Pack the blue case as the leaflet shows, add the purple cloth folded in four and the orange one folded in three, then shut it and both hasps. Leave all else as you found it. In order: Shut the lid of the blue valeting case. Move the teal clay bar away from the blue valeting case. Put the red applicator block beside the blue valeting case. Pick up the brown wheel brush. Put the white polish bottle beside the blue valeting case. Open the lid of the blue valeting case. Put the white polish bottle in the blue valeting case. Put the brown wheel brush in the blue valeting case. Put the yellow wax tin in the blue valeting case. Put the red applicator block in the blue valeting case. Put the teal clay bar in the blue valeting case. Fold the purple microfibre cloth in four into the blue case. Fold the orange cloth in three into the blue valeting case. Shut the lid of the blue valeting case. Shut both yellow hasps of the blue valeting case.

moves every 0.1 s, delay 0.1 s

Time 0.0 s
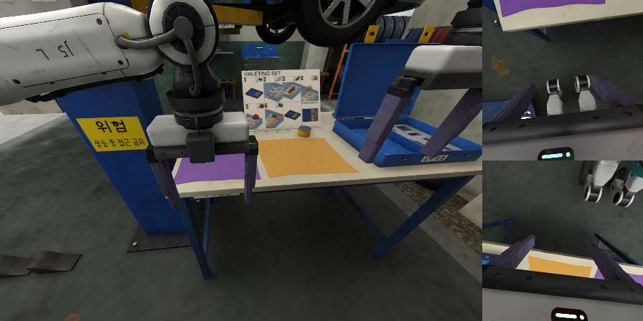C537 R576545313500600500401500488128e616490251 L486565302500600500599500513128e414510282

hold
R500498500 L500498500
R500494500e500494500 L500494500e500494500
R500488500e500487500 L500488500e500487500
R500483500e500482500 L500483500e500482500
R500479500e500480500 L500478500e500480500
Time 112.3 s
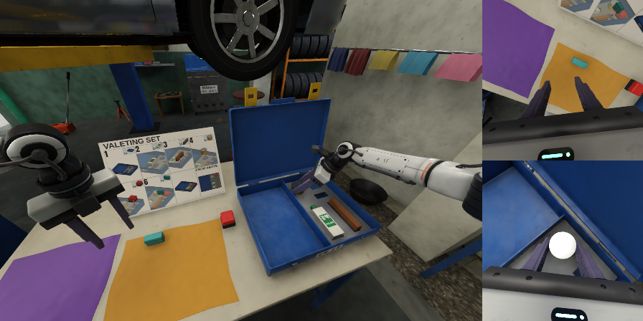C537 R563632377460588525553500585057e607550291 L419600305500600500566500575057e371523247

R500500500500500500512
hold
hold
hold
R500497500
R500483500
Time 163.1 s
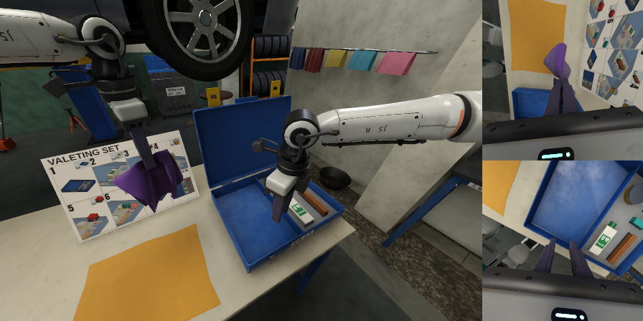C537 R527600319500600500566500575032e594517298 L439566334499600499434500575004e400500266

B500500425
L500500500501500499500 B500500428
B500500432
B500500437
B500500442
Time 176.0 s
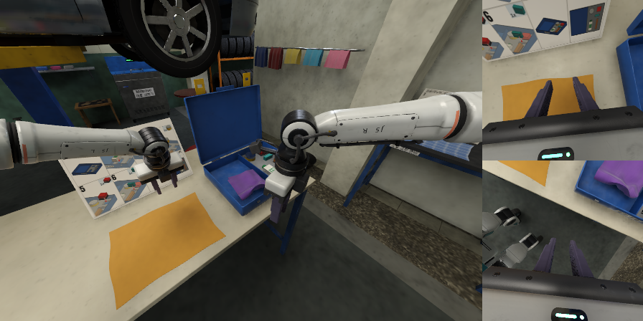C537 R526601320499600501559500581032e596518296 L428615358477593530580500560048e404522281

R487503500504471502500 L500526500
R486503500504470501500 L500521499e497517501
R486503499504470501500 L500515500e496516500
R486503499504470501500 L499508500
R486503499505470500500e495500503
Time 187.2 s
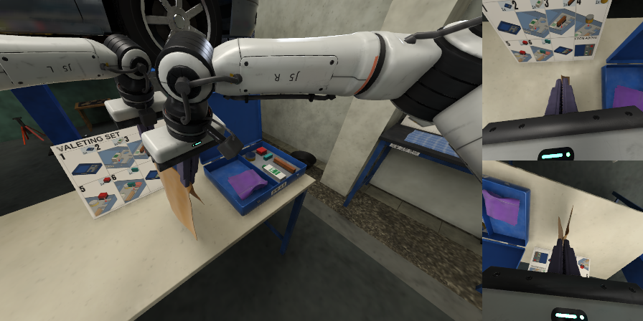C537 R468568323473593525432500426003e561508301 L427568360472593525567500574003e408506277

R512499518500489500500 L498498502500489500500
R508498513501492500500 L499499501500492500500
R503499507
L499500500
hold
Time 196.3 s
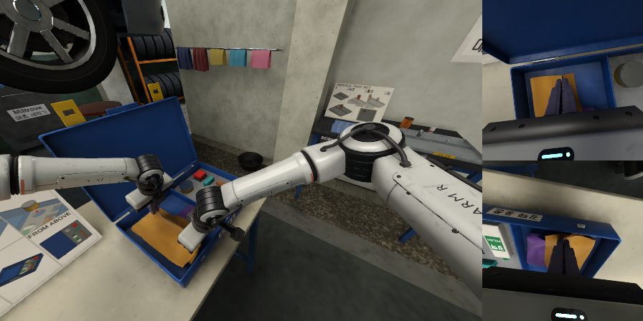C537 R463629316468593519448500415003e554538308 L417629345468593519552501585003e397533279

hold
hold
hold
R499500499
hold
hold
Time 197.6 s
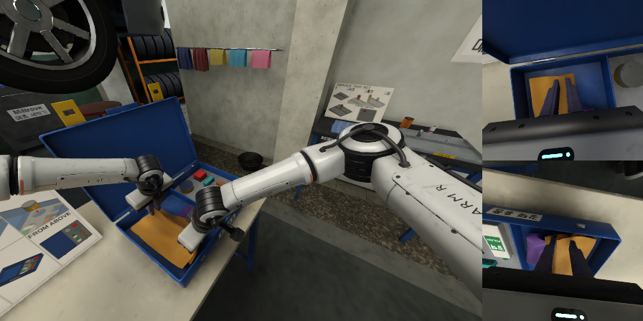C537 R463629316468593519448500415032e554538308 L417629345468593520553500585025e397533279

hold
hold
R503495504 L503496505
R508487513 L508488513
R510477517 L510477516
R508467513 L508467513
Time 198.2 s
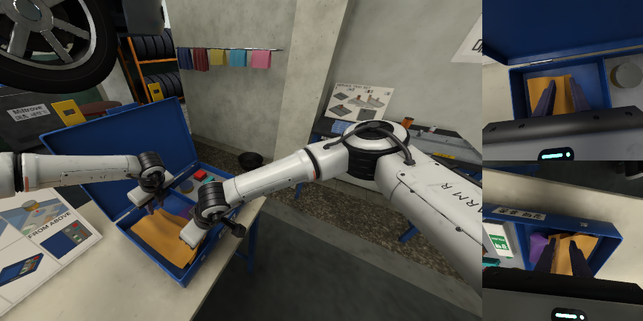C537 R465627319468593520448500415032e556536308 L419627347468593520553500585032e399532280

R516466505498503499500 L504457508502496500540
R536473498495509498500 L500448505506488500540e502473496
R553485492493514497500 L498444504510481500540
R562498489491517496500 L497446504513476501536
R565505488491518495500e547493488 L495449504515474500500
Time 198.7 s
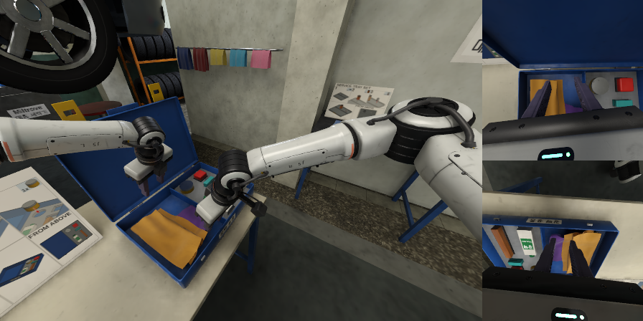C537 R481612320473595517438496422032e571527306 L420602352465591522538492592065e401521279

R566507488491518495500e546495485 L495450504517474500500
R566506488492518495500e545499482 L495449503517474500500
R566506487492519494500e544500479 L496449503518474499500
R566507487492519494500e543500475 L495451506518475498500
R566507488493519493500 L494453510519476498500
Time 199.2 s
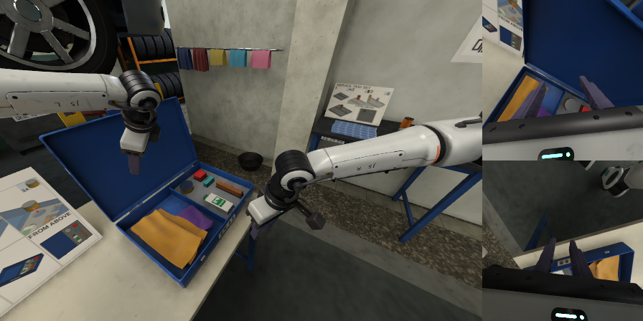C537 R517614314485598509414492449032e597525297 L418573354452583529489461592080e403508276

R563506489494518493500 L494457517520476498500
R557505490495516494500 L493462525520477498500
R547504492496513494500 L492468530520479498500
R534503494497509495500 L492476533519482498500
R520503496498506497500 L493483531515486498500
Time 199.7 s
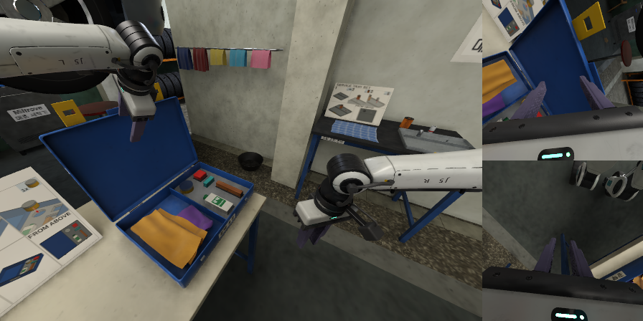C537 R549617307497600502402498479032e618528281 L414550365441573535452434557080e413503278

R508502498 L495488526511490498500
L497494517508494499500
R500500500 L498497507
hold
L500500500
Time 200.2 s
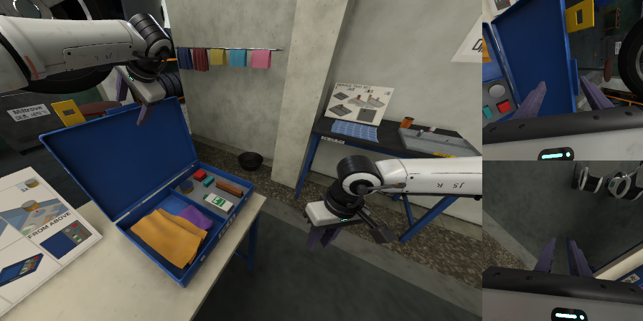C537 R554618306500600500401500484032e620529278 L412544376437568537441427535080e423506283

hold
hold
L492508505
L485515511
L482519513
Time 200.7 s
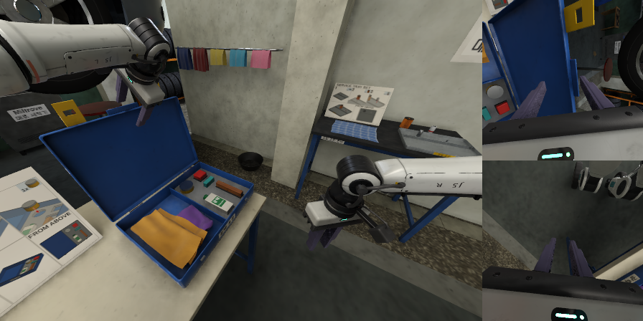C536 R554618306500600500401500484032e620529278 L409547378437568538441427535080e422507283

L483518512500501500500
L484515511
L489511508500501500485
L505501498500501499500
L521490487499500498500
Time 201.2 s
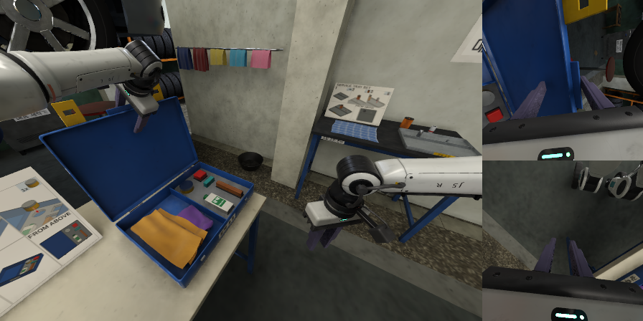C537 R554618306500600500401500484032e620529278 L402555383438569538442427536080e422513286

L534485479498500497500
L542487475497500496500
L544491473497500495500
L546495472497499495500e508484494
L546501471497499495500
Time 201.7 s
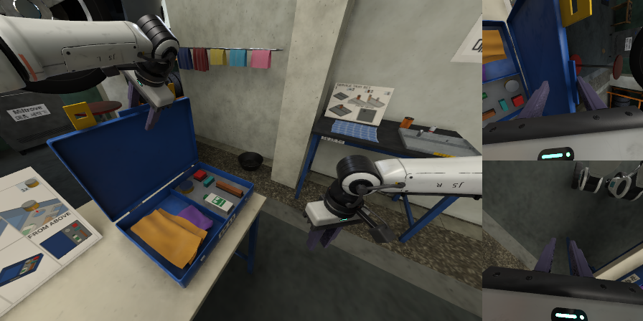C537 R554618306500600500401500484032e620529278 L423549370443574536437433539065e422505282

L546508472496500496500
L544516473496500496500
L543521474497500495507
L541526475497500495500
L538531476497500496521
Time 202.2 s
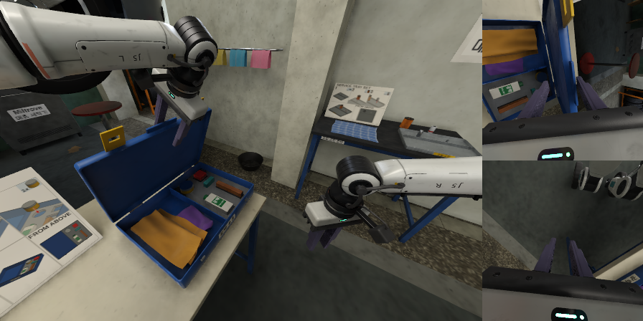C537 R554618306500600500401500484032e620529278 L448556355450580532432441542065e427502282

L535536479497500496500
L533540481497500495500
L528543483497500495500
L525546485497500495513
L521548488497500495500
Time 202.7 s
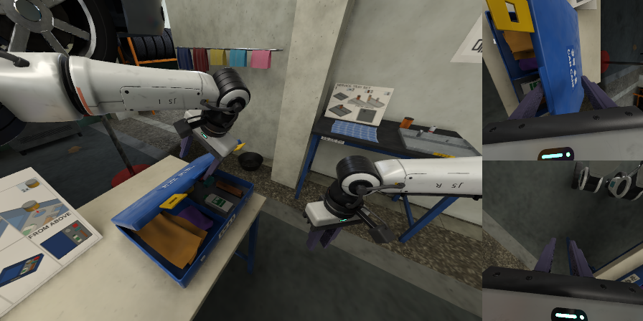C537 R554618306500600500401500484032e620529278 L466578344456586527427449545096e431509286

L518549490497500496511
L514550491497500496500
L511548492497500496500
L507540495498500497500
L505533497499500497500
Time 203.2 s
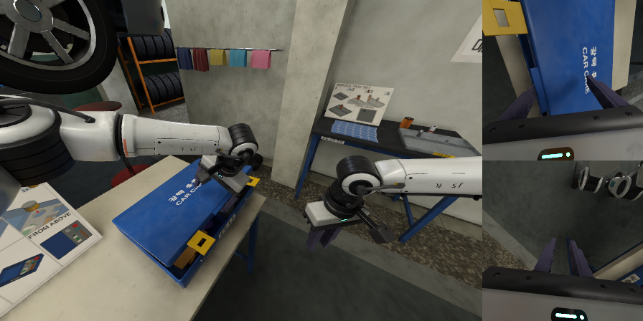C537 R554618306500600500401500484032e620529278 L475605338463590522423457547111e434523290

L504527498499500498500
L503524498499501498500
L502523499499501498500
L502521499499500498500
L505511497498500497500
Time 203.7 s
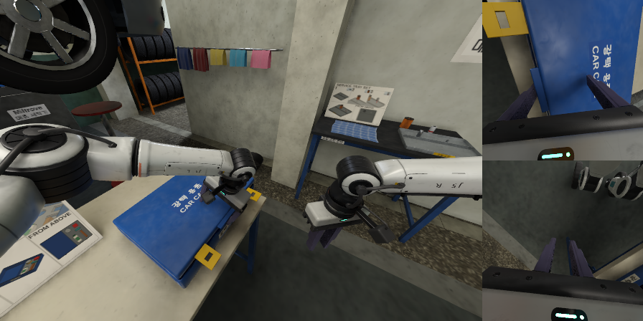C537 R554618306500600500401500484032e620529278 L477620337467592521421461548111e436532292

L510498494497500495500
L513483492496500494500e497490499
L513473492496500494500e496484498
L511472493496500494500
L508478495497500495500
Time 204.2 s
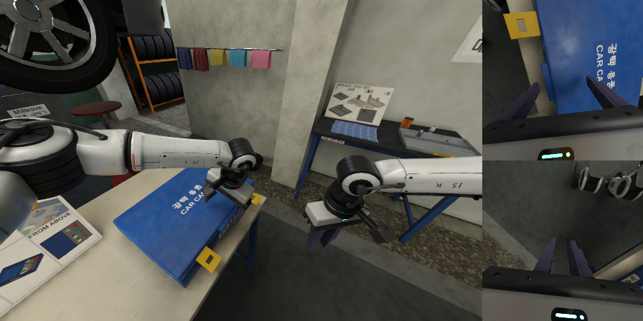C537 R554618306500600500401500484032e620529278 L483613333476596515418472550110e434530292

L504488497
hold
hold
hold
L500501493497509500460
L500501485495518501460
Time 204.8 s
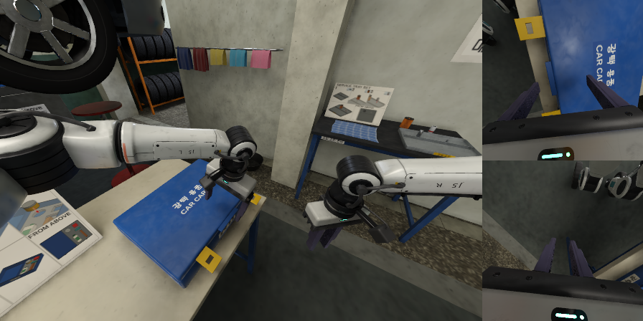C537 R554618306500600500401500484032e620529278 L485609332479597513417476550110e433527291

L500501480494523501460
L501501477493527500500
L501502475493528500500
L500502475493528500460
L500502475493529500460
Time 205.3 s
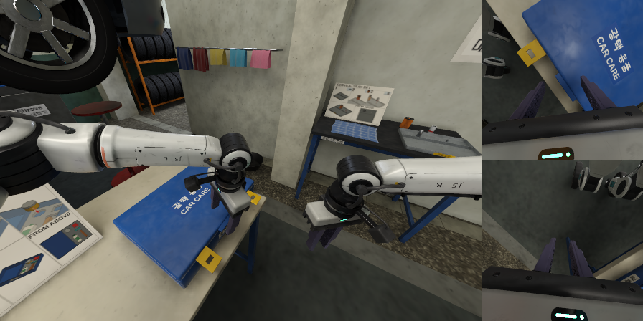C537 R554618306500600500401500484032e620529278 L485610321484598511449482584072e426527290

R498499503500501500475 L501502475494529500460
R488497515500507500500 L501501475494529500460
R476496530501514501500e476491525 L501501475494529499463
R466494542501519502500e465490532 L500502475494529499500
R460492548501522502500e460493533 L500502475495529499500
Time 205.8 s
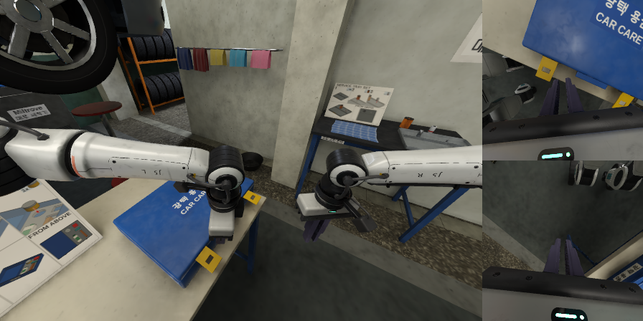C537 R549617313499600500400499495003e615527284 L485610307489599507503493600005e420527289

R458492550501523502500e457497531 L500502478496526499500
R459492550501523503500e456499527 L500501481497522499500
R462493546501521503500e459501522 L500501486497516499500
R467494540501518503500e463502517 L501501490498511500500
R475496531501514502500 L501500495499506500500
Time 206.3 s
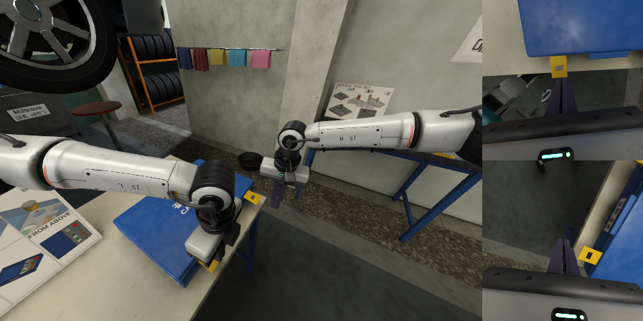C537 R527612340496600502407496537003e591525300 L485611296494600504547499588002e416528288

R483496522501510501500 L500500498
R492498511501505501500
hold
R501500501
hold
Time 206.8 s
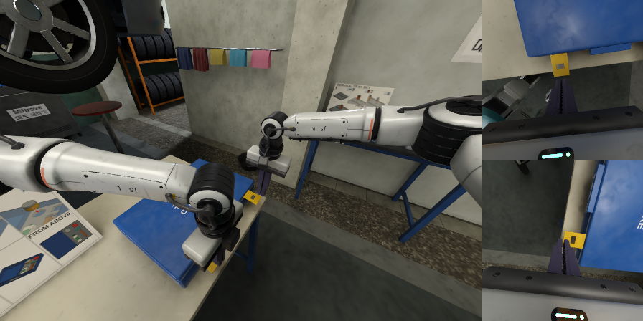C537 R518611350494600503414493551003e581526304 L485611294494600504551500586002e416528288

R500502500 L499502501
R497514501500501500500 L496514502500501500500
R495528501 L493527502
R495532502501501501500 L494532503501501501500
R496530502502501503500 L495531503502500503500
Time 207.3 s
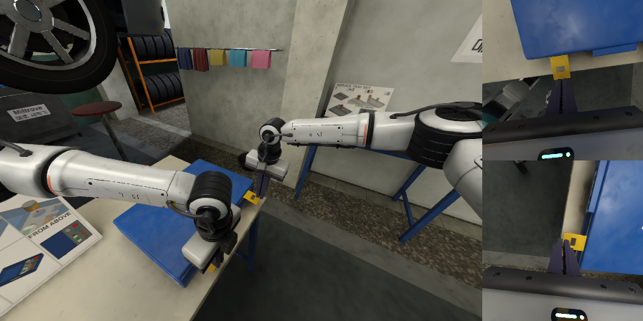C537 R517617350494600503415493552003e579530305 L484617295494600504552500585002e415532288

R493528505503500506500 L493528504503500505500
R488526507504500507500 L488525507504500507500e511505504
R485520509504500506500 L484520509504500507500
R484513510504500505500 L484514510503500505500
R485508509503500504500 L484508510502500504500
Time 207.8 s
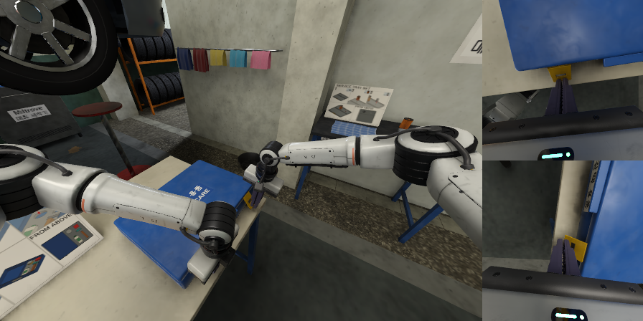C537 R512633353485598509416482552003e579539306 L479633298484598510553500585002e419538290

R487505508502500504500 L485504509502500504500
R492502505 L490502506
hold
R497500502
hold
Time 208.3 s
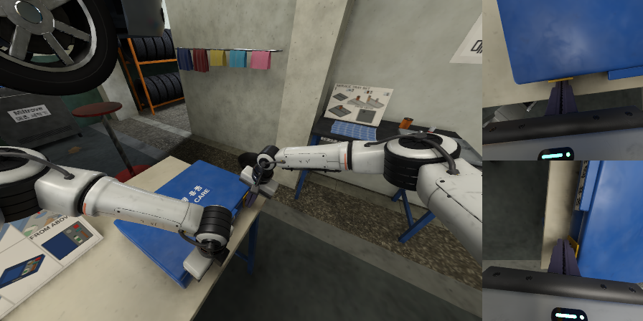C536 R507635356480597512417476551002e577542306 L474636301480597512553500585002e418539290

L497499503
hold
R499499501 L498499502501499501500
R505495496 L504494497
R512487492 L511487493
R512473493 L512473493
R506461497 L506461497
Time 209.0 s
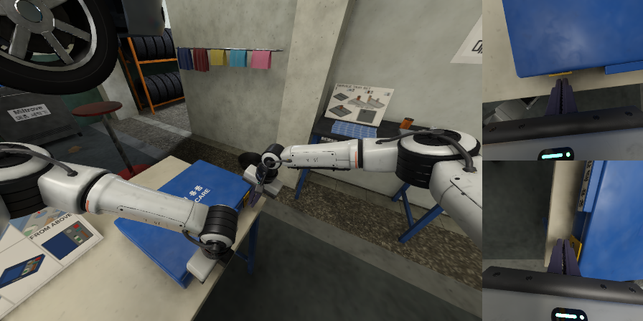C537 R511631354480597513417476551003e581540305 L477631299480597513552500585002e421537290

R501453499 L501453499
R500450500500500500540 L500450499500500500540
R500453500500500500540 L500454500500500500540
R500461500499500500540 L500461500499500500540
R500472500499500499540e498485498 L500471500499500500540
